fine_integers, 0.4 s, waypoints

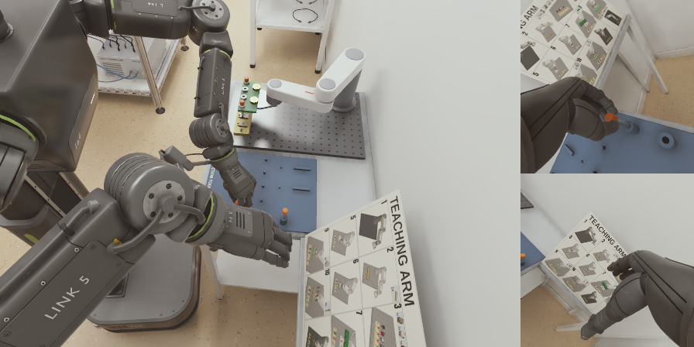R 442 -300 354, 0 0 -100, 100 0 0, 81, tips 13 -10 103, 18 89 104, 3 90 105, -11 90 102, -24 88 86. L 422 -77 90, 0 0 -100, -66 75 0, 6, tips 13 -30 104, 21 -49 105, 5 -49 105, -8 -34 53, -17 -33 48. Base. Camera 439 -487 807, 5 57 -82, 100 -5 2
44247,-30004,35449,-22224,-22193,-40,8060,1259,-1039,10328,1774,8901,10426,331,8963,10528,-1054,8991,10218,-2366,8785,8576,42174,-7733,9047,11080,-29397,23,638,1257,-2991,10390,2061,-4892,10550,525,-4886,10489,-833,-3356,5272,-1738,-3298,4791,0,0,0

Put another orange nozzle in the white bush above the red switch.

44314,-30115,35543,-22233,-22196,-29,8060,1252,-1034,10329,1776,8898,10428,330,8961,10529,-1056,8989,10218,-2367,8783,8577,42472,-4384,11989,11087,-29404,27,0,1355,-3978,10097,1886,-4269,10354,474,-4399,10308,-827,-3351,4979,-1738,-3302,4501,-4,-4,-4
